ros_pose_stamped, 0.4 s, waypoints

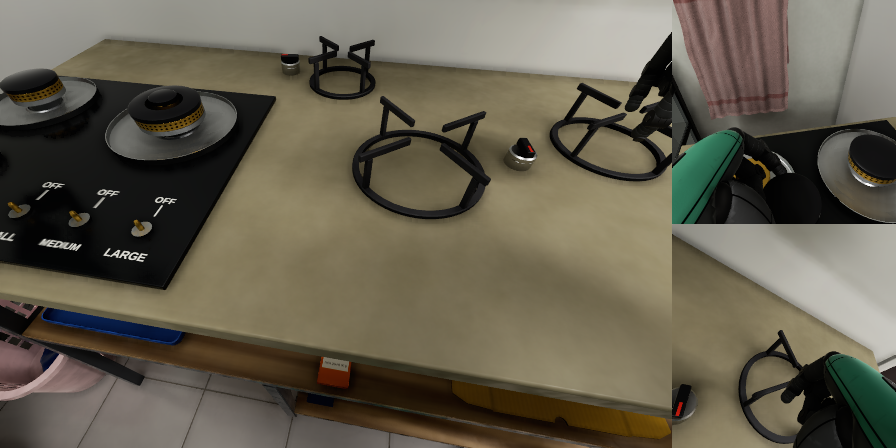R 552 -365 101, 1 0 -100, 89 -46 0, 33, tips 15 14 124, 15 79 125, 6 44 74, -10 40 66, -21 39 59. L 589 459 95, 57 -4 -82, -6 -100 1, 36, tips 16 -12 124, 15 -81 125, 7 -45 63, -10 -43 56, -22 -41 51. Base. Camera 241 0 284, 63 -2 -77, -2 -100 1
right_pose: {position: {x: 0.5517, y: -0.3648, z: 0.1014}, orientation: {x: 0.854, y: 0.520, z: 0.003, w: 0.000}}
right_gripper: {position: 0.0328}
right_thumb: {thumb_x: 0.0149, thumb_y: 0.0137, thumb_z: 0.1241}
right_index: {index_x: 0.0151, index_y: 0.0794, index_z: 0.1254}
right_middle: {middle_x: 0.0059, middle_y: 0.0435, middle_z: 0.0742}
right_ring: {ring_x: -0.0096, ring_y: 0.0400, ring_z: 0.0662}
right_little: {little_x: -0.0211, little_y: 0.0392, little_z: 0.0594}
left_pose: {position: {x: 0.5894, y: 0.4593, z: 0.0946}, orientation: {x: 0.954, y: -0.029, z: 0.299, w: 0.013}}
left_gripper: {position: 0.0356}
left_thumb: {thumb_x: 0.0160, thumb_y: -0.0121, thumb_z: 0.1242}
left_index: {index_x: 0.0153, index_y: -0.0805, index_z: 0.1255}
left_middle: {middle_x: 0.0065, middle_y: -0.0448, middle_z: 0.0626}
left_ring: {ring_x: -0.0102, ring_y: -0.0426, ring_z: 0.0556}
left_little: {little_x: -0.0217, little_y: -0.0414, little_z: 0.0508}
base: {forward: 0.0000, left: 0.0000, turn_left: 0.000}

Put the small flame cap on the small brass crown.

right_pose: {position: {x: 0.5510, y: -0.3665, z: 0.1003}, orientation: {x: 0.854, y: 0.520, z: 0.004, w: -0.001}}
right_gripper: {position: 0.0326}
right_thumb: {thumb_x: 0.0152, thumb_y: 0.0139, thumb_z: 0.1239}
right_index: {index_x: 0.0151, index_y: 0.0796, index_z: 0.1254}
right_middle: {middle_x: 0.0059, middle_y: 0.0435, middle_z: 0.0743}
right_ring: {ring_x: -0.0096, ring_y: 0.0401, ring_z: 0.0663}
right_little: {little_x: -0.0206, little_y: 0.0393, little_z: 0.0586}
left_pose: {position: {x: 0.5891, y: 0.4581, z: 0.0965}, orientation: {x: 0.954, y: -0.029, z: 0.299, w: 0.011}}
left_gripper: {position: 0.0210}
left_thumb: {thumb_x: 0.0178, thumb_y: -0.0340, thumb_z: 0.1211}
left_index: {index_x: 0.0171, index_y: -0.0583, index_z: 0.1216}
left_middle: {middle_x: 0.0065, middle_y: -0.0448, middle_z: 0.0625}
left_ring: {ring_x: -0.0105, ring_y: -0.0421, ring_z: 0.0560}
left_little: {little_x: -0.0210, little_y: -0.0405, little_z: 0.0517}
base: {forward: -0.0016, left: 0.0508, turn_left: 0.041}
